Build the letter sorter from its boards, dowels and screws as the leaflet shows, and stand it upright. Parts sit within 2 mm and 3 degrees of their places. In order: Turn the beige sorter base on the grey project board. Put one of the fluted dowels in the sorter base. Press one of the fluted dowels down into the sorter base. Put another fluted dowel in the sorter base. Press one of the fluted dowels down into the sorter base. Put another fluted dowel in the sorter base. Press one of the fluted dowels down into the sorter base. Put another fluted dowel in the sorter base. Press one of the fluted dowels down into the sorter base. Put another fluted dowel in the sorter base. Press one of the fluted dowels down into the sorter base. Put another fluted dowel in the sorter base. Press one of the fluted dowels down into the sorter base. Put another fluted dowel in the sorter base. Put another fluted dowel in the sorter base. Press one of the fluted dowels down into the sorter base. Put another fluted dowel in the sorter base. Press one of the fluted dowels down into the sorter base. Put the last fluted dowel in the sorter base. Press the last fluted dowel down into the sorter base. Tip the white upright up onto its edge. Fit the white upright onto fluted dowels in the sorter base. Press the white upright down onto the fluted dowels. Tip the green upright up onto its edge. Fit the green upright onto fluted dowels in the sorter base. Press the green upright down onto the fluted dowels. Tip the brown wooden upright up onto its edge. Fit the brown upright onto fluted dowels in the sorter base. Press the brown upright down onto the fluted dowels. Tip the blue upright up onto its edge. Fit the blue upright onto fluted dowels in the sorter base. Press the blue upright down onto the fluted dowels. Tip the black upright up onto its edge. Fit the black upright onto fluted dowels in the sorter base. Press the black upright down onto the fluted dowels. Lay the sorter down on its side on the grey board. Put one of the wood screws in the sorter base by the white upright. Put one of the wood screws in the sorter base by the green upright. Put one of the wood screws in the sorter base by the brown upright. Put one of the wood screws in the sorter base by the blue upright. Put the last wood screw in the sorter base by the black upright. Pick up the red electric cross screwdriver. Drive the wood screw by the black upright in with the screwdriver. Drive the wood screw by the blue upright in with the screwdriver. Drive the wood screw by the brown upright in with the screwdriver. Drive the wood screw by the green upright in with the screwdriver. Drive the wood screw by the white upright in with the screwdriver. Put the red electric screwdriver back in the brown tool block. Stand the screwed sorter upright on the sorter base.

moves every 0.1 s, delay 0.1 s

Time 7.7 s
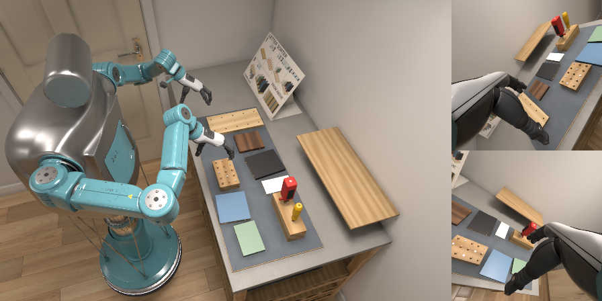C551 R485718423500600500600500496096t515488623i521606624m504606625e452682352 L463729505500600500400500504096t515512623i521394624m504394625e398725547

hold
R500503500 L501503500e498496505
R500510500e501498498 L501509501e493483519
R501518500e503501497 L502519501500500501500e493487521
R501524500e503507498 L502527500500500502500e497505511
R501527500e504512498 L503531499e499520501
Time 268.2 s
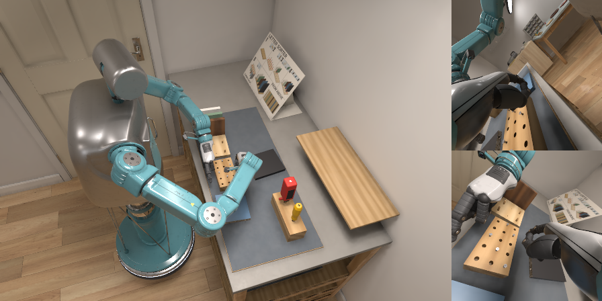C551 R512780447490600500503500600000t533578594i529610621m505540564e482726364 L479789452516595475476528593000t533422594i529390621m506460564e429754550

R517514450499499502500 L505518472
R517513452499498502500 L503516484498499498500
R517514455498498502500 L502512494499500499500
R514514462 L500508499
R510514472499500501500
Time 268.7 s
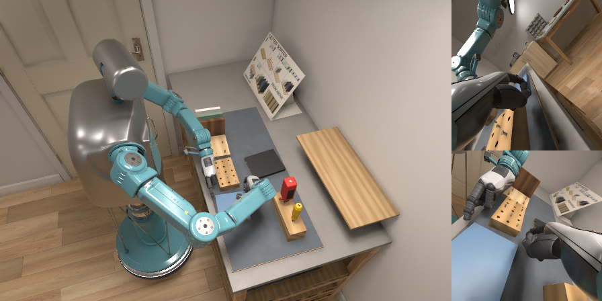C551 R521788422487599498500502600000t533578594i529610621m505540564e477726355 L481797441519594472475532591000t533422594i529390621m506460564e430760538

R506513483 L500501500
R503510493
R501507499
hold
hold
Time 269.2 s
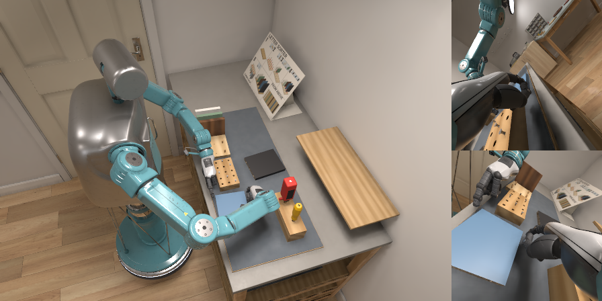C551 R523793416486599498500502600000t533578594i529610621m505540564e476728354 L481798441519594472475532591000t533422594i529390621m506460564e430760538

R500500500
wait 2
R500501500500499500500 L500501500
R500503501 L500503499
R500506502500499501500 L500506499500499500500
R500508501 L500508499
R500508501500499500500 L500509499
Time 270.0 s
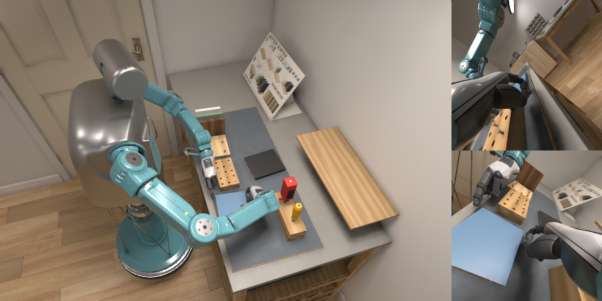C551 R523794416486599497499502600000t533578594i529610621m505540564e476729356 L481799441519594472475532591000t533422594i529390621m506460564e430761538

R501508501 L499509499
R500507500 L499507499
R500505500 L500505500
R500503500 L500503500
R500501500
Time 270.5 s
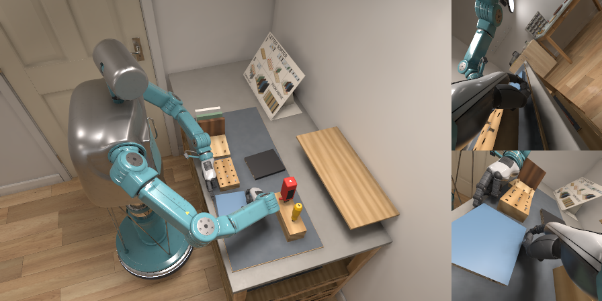C551 R523798416486599497498502600000t533578594i529610621m505540564e477731357 L481803441519594472474532591000t533422594i529390621m506460564e429761537

hold
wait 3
R500499500
L500499500
hold
hold
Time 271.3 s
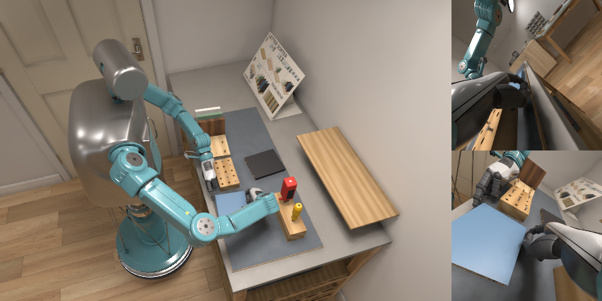C551 R523798416486599497498502600000t533578594i529610621m505540564e476731357 L481803441519594472474532591000t533422594i529390621m506460564e429762537

hold
R496500499 L504500501
R493500499 L507500502
R494500499 L506500501
R496500499 L504500500
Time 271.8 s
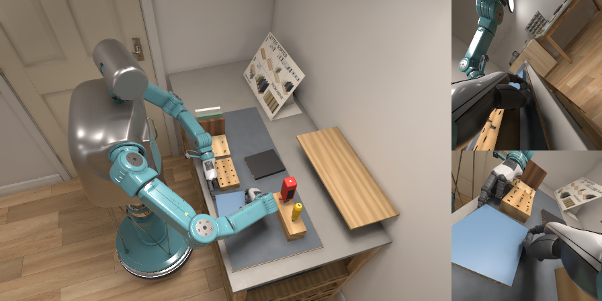C551 R522798416486599497498503600000t533578594i528610621m505540564e476731356 L482803441519594472475532591000t533422594i529390621m506460564e430761537

hold
R498500500
R499496500e501495498 L502496500
R499492499i503500500 L502491500i497499500
R499486499 L502485500
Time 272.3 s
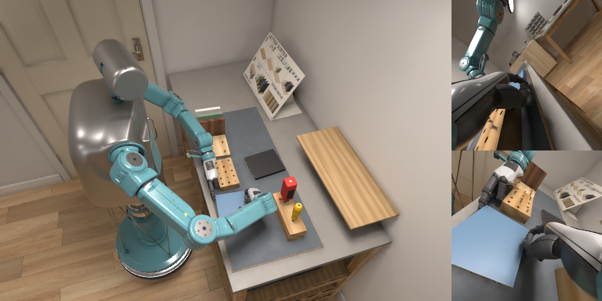C551 R521797416486599497499503600000t533578594i527610621m505540564e475730355 L483802441519594472475532591000t533422594i531391621m506460564e430760537

R499482499i504500500 L502481499
R499478498i504499500 L502478498i496500500
R499476497 L502476497
R499476495i504499500 L503475496i496500500
R500477493 L503476494i496500500
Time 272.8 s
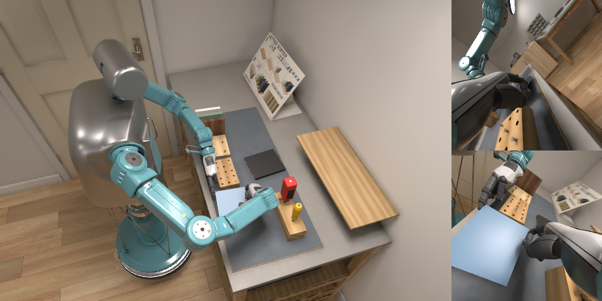C551 R521786415487599497499502600000t533578594i528610621m505540564e475726352 L483791440519594472475532591000t533422594i530390621m506460564e433759537

R500479490 L504478491i495500500
R501480489 L505479489
R501481487i504499500 L505480487
R501483484 L505482485
R501485481 L505484482
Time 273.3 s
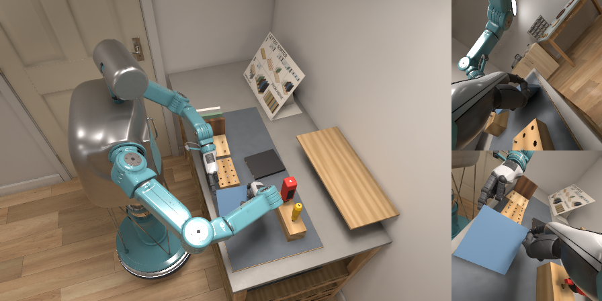C551 R523776409486599498500502600000t533578594i528610621m505540564e474721348 L484781434519594472476532592000t533422594i529390621m506460564e438756533

R502487478 L506486479
R502490476e496491493 L507490477
R503492475 L507492477
R502495476 L506495477
R502497477i504498500 L507497478e510491481
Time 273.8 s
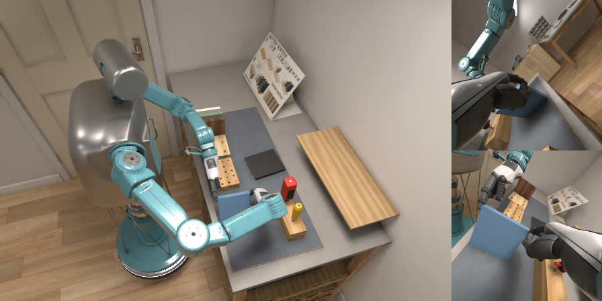C551 R525770397486599498500502600000t533578594i528610621m505540564e471717344 L486775422519594472476532592000t533422594i529390621m506460564e443754523

R501499481 L506499482e511489487
R501500485i505498500 L505500487i496501501e509490491
R500501489i505498501 L504501491e507493493
R500501491i505497501 L504500493e505494495
Le503496497
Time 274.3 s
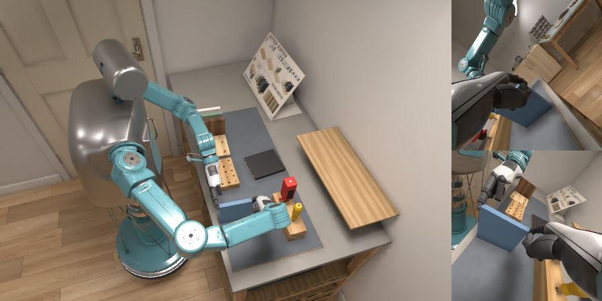C551 R526769389486599498500502600000t533578594i529610621m505540564e470716343 L487774414519594472476532592000t533422594i529389621m506460564e447749516

Ri504498501 Li496500500
L503501501
Ri504499500
hold
hold
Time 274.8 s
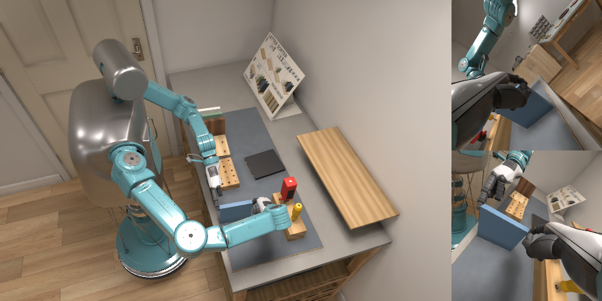C551 R526769388486599498500502600000t533578594i529609622m505540564e470716343 L488774413519594472476532591000t533422594i529389621m506460564e448748515

hold
Ri504499500
Li496501500
hold
Ri504499500 Li496501500
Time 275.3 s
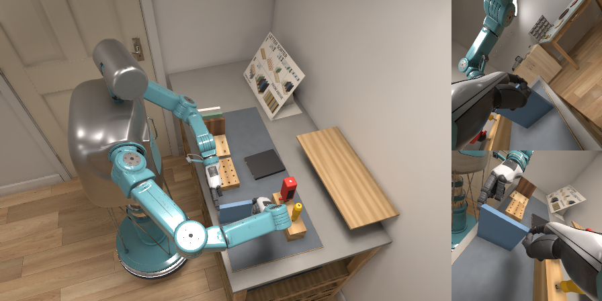C551 R526770388486599498500502600000t533578594i529609621m505540564e470716343 L488774413519594472476532592000t533422594i529390621m506460564e448748515

L502501501e502498501
R499501500 L501501501i496501500e503496502
R500500500 L500500501e504495503
R501500500i503499500 L500500501i496501500e504494503
R501500500 L500501501i497501500e504495502
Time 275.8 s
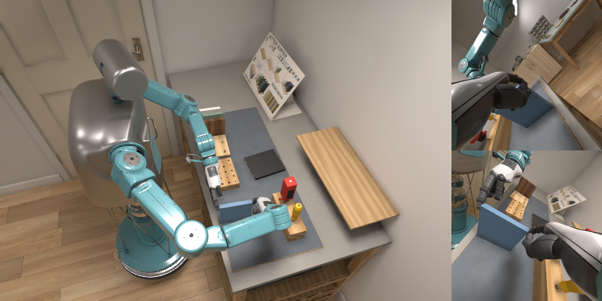C551 R527770388486599498499502600000t533578594i530609621m505540564e470716343 L487774413519594472476532591000t533422594i528391621m506460564e449746516

R501500500 L500500501i497502501e503495502
R502500500i502500501 L499500500i498502501e503494502
R502500501i501500501 L498501500i499502501e504494502
R503500501i500501500 L498501500i499500500e504495502
R505500501 L496500500i500499500e503495502
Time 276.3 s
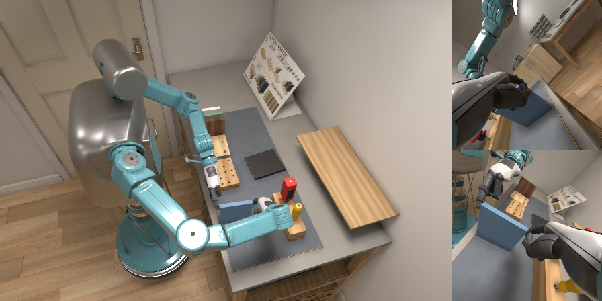C551 R528770388486599497499502600000t533578594i531609622m505540564e471716344 L486774413519594472475532591000t533422594i526392622m506460564e451743517

R507498501i499501499 L493498499i502498500e502495502
R508495502i498500500 L491494498i503498500e504493502
R507486501i498500500 L493485499e508486502
R505478501 L495478499e511480502
R503474500 L496476499e510479502
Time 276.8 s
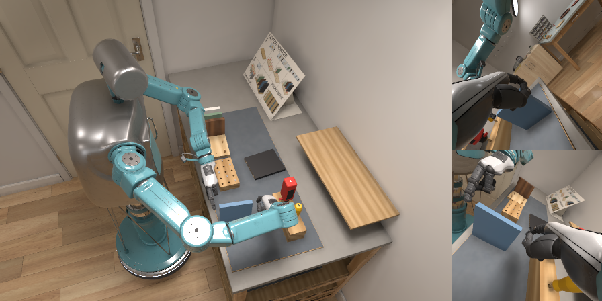C551 R531766389486599497498502600000t533578594i529610622m505540564e474716347 L483770413519594472474532591000t533422594i528390622m506460564e454739519

R502479500 L497479499e509481501
R501488500 L499487500
hold
hold
R500500500
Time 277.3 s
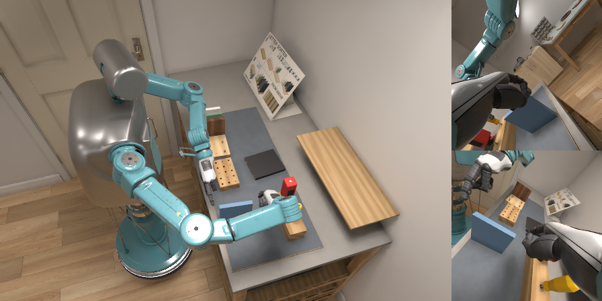C551 R532758389486599497498502600000t533578594i529610622m505540564e475713347 L482763412519594472474532591000t533422594i528390622m506460564e457732519

hold
hold
Lt500507508i499501500m500501504
Lt497528524i497502501m499501522
Lt490558531i494503502m499474552
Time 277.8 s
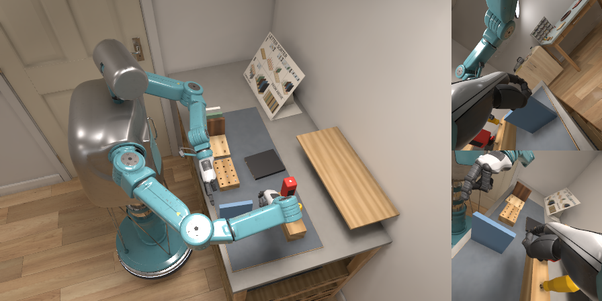C551 R532758389486599497498502600000t533578594i529610622m505540564e475713347 L482763412519594472475532591000t533426599i528391622m506461567e457732519

Lt487573521i494503502m499441554
Lt486562505m499443534
Lt491537496m499463508
Lm500481499
Lm500490499
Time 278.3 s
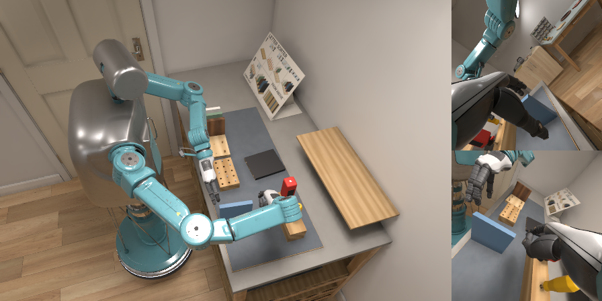C551 R532758389486599497498502600000t533578594i529610622m505540564e475713347 L482763412519594472475532591096t516509624i521394624m504402626e457732519

hold
Rt500499501
Rt499489513i498499501m500499508
Rt495467527i495498502m500505534
Rt489430529i494495503m499531554
Rt487432518i495496502m498565548
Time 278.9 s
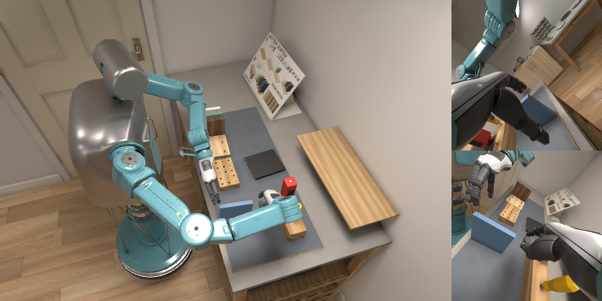C551 R532758389486599497498502600000t532566608i527610622m506538577e475713347 L482763412519594472475532591096t516512623i521394624m504394625e457732519

Rt487446502m499559525
Rt492471496
Rm500512499
Rt498494498
hold
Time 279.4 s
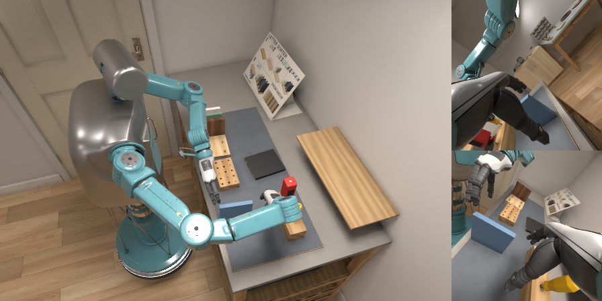C551 R532758389486599497498502600096t516490624i522606624m504604626e475713347 L482763412519594472475532591096t516512623i521394624m504394625e457732519

Rm500501500
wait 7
R497500502t500509501i500496501m500496500 Lt500491501i500508501m500504500
R493500503500499499500t500514501i500491501m500491500 Lt500486501i500514501m500510500
R487499505501498498500t500516501i500488501m500488500 Lt500485501i500515501m500512500
R482499507501497497500t500513500i500488500m500488500 Lt499487500i500513500m500512500
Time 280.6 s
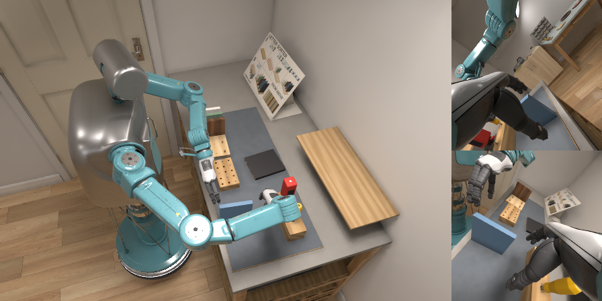C551 R531758390487599497498503600090t515496624i521600626m504602625e474713346 L482763412519594472475532591088t516504624i521403625m504399625e457732519

R479499509501497497500t500513500i500489500m500488500 Lt499487500i500513500m500512500
R477499510501497497500t500512500i500489500m500488500 Lt500487500i500512500m500512500
R477499510501496497500t500507500i500489500m500488500 Lt500487500i500512500m500512500
R476499510501496497500t500504500i500496500m500495500 Lt500490500i500511500m500512500
R476499510502496497500t500502500i500495500m500495500 Lt500492500i500505500m500512500
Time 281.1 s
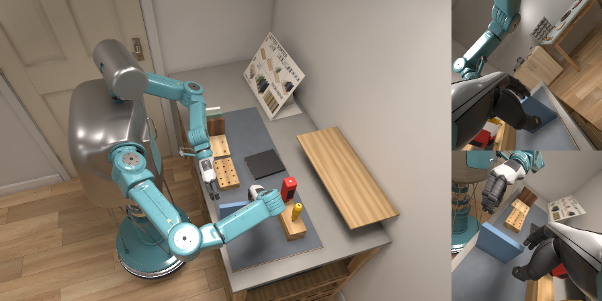C551 R520758394493600498492502600051t515515624i521581626m504582625e467712339 L482763412519594472475532591048t515483624i521423625m504418625e457732519

R477499510502496497500i500498500m500499500 Lt500498500i500504500m500505500
R478500509501496497500t501508499i499493499m500497499 Lt500498500m500504500
R480502508501497498500t500501500i500498500m500499500 Lt500497499i500504499m500501499
R485504506501498498500t500499500m500498500 Lt500499500i500501500m500502500
R490506504501498499500i500502500 Lt501495499i500503499
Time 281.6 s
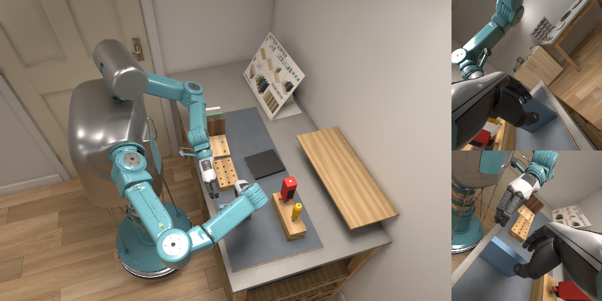C551 R508758400499600499485500599040t516521624i521574625m504577625e460711334 L482763412519594472475532591031t515476624i521431625m504429625e457732519

R495507502 Lt501488497i500507498m500504499
R498506501 Lt500501500i500498500m500501500
R500504500
hold
Lt500503501
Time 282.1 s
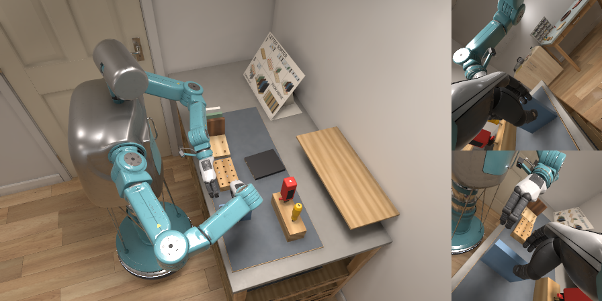C551 R505761401500600500484500599043t515518624i521576625m504576625e458711333 L482763412519594472475532591026t515473623i521432625m504432625e457732519

Lm500499500
hold
R500501500
R500504500
R500507500500500499500
R500511500
R500513500
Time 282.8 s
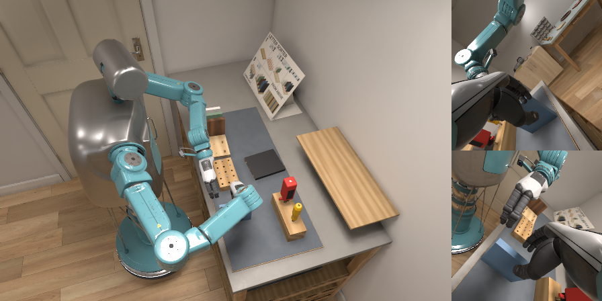C551 R506762401500600500484500599043t515518624i521576625m504576625e458711333 L482763412519594472475532591030t515476624i521431625m504430625e457732519

R500514500
R500512500
R500509500
R500505500
hold
